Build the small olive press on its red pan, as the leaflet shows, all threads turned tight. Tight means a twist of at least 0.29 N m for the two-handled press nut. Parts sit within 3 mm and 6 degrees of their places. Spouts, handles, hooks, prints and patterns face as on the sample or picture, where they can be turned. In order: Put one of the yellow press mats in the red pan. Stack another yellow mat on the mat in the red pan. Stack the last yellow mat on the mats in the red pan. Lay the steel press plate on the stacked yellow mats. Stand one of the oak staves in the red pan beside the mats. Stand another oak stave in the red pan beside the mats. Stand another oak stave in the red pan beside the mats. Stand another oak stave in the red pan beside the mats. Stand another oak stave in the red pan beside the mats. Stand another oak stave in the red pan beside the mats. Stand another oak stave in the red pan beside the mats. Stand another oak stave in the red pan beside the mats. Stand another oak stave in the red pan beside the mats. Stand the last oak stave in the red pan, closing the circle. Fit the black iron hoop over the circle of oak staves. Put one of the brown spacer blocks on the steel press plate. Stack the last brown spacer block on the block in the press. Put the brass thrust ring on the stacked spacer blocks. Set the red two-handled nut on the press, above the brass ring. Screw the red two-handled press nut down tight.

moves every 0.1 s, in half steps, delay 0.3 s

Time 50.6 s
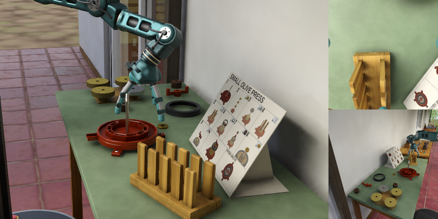C521 R487632596500600500599500515148t500416653i573542653m427542653e451554631

hold
R504508513500504500500t500506500i495497500m505497500
R511522534500508500500t500512500i490494500m510494500
R520538559500514500500t500505501i494496502m506496502
R525548580498520500500t500516503i479488504m521488504
R526550590498524500500t500500499i499499499m501499499
R523548594498524500500
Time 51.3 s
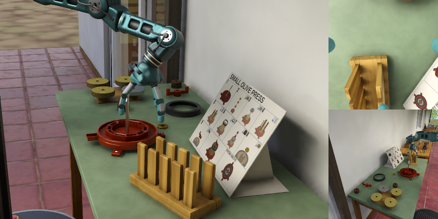C521 R488634599500600500599500512140t500422653i568539653m432539653e451556632

R519546598498524500500t500496498i507504497m493504497
R514544599500526500500t500509502i488493501m512493501
R512540599500526502500t500524502i470483500m530483500
R510536600500526502500t500499499i503502499m497502499
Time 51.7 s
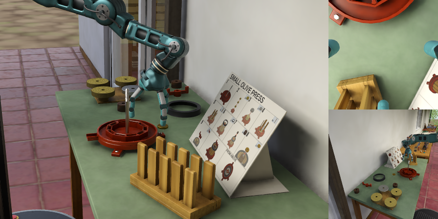C521 R494646621500600498600500493127t500426653i561535653m439535653e455563642

R506532604499526504500
R505528606499526504500i519511498m481511498
R501528605499526504500
R499524605499526504500
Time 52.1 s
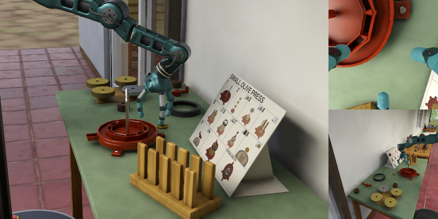C521 R496655643498600497596501473102t500437654i549528655m451529655e457567653

R497524605499526506500
R497522605497526506500
R493520606497526506500e481546552
R491516606499528504500e477550549
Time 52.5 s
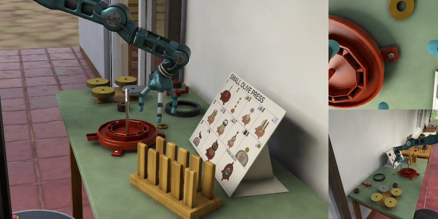C521 R497660666493600497589504454128t500428652i562536653m438536653e458572665

R485514605499528504500e469556548
R479510604499526504500e465554548
R471506603499526504500e459556545
R467502602497526504500
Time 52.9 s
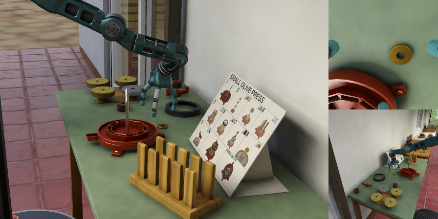C521 R495664690488599496577507437128t500428652i563536652m437536652e454583677

R462496600500524502500
R456490597500524502500
R449486594499524504500
R445482591500524502500
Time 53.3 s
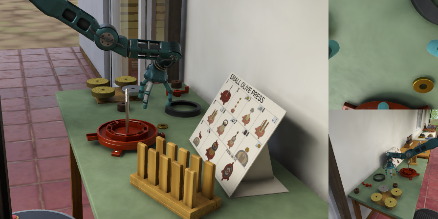C521 R488665713485599497563507423128t500428652i563536652m437536652e446594687

R443482589502524502500
R444480585502522502500
R452482568501520504500
R467488548502514502500
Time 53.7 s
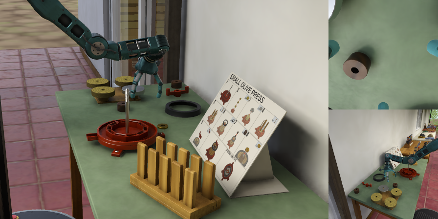C521 R477662734483599499548508413128t500428652i563536652m437536652e435605695

R484494526502508502500
R495498509
hold
hold
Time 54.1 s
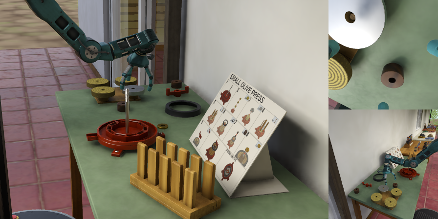C521 R468659747482598502537509407128t500428652i563536652m437536652e427610699

hold
hold
B504500505
R500500500 B515500518
B530501536
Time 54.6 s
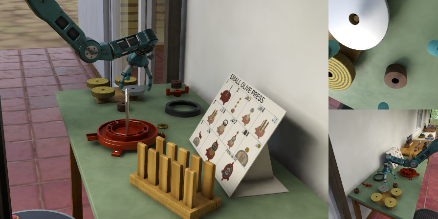C521 R467659748481598503536510407128t500428652i563536652m437536652e426610700

R505506505 B543502551
B551503561
B555503565
R499500502 B554503563
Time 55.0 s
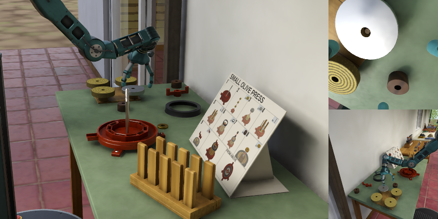C521 R469658757481598502543510410128t500428652i563536652m437536652e431610705

B548503557
B538502546
B526501529
R497496496501500498500 B511501512
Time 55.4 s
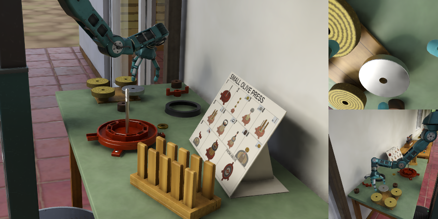C521 R474659784480598497559510420128t500428652i563536652m437536652e446610724

R498496495
R495496493
hold
hold
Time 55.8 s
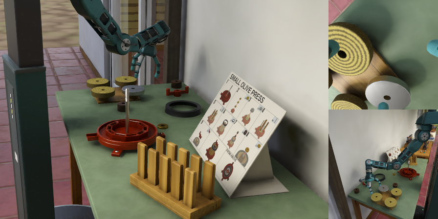C521 R475659794481598496565509425128t500428652i563536652m437536652e452610735

hold
hold
hold
hold
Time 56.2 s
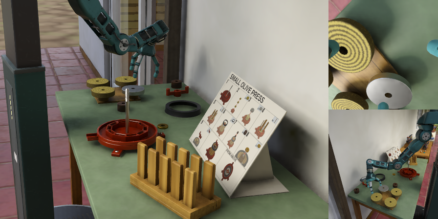C521 R474659793481598496565509425128t500428652i563536652m437536652e452611734

R494500508502500492500 B500500500
R485504519502502488500
R469506533502504492500
R461506540500506500500
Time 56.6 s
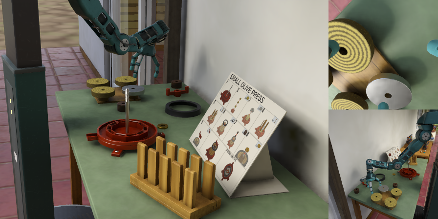C521 R474659793482598496565509425128t500428652i563536652m437536652e452610734

R467504532498506508500
R482502518499504511500
hold
R500500500501500503500
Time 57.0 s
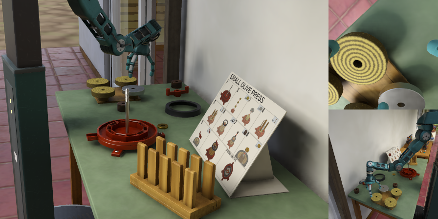C521 R468660800486599497564507423128t500428652i563536652m437536652e447612736

hold
hold
R497516501
R496534503
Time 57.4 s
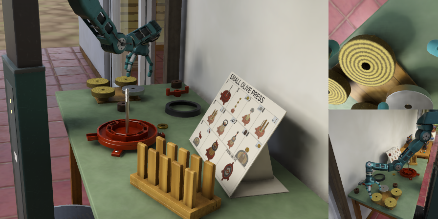C521 R466660802481598497562510422128t500428652i563536652m437536652e448610738

R496540503
R499536502
R500532500
R500526500
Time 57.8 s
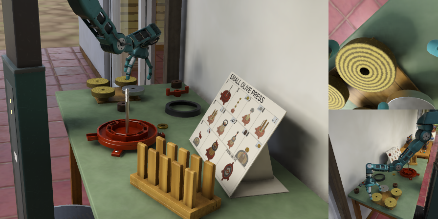C521 R465665802481598497562510422128t500428652i563536652m437536652e447611738

R500514500
R500504500
hold
hold
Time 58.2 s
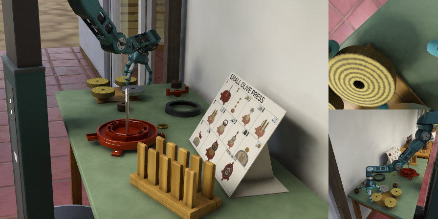C521 R465671802481598497562510422128t500428652i563536652m437536652e448610738

Rt500505500i498499500m502499500
Rt500510500i493496500m507496500
Rt500508500i498499500m502499500
Rt500503501i495497501m505497501
Rt500501501i496498501m505497501
Ri495497501
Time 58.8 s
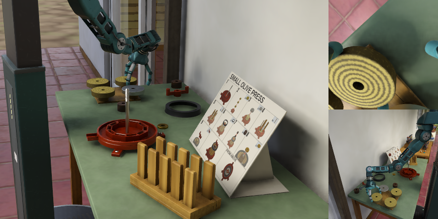C521 R465671802481598497562510422118t500434652i559534652m441534652e447610738

Rt500504500i496498500
Rt500505500i497498500m504497500
R500498500t500506500i497498500m505497500
R502488501m506496500
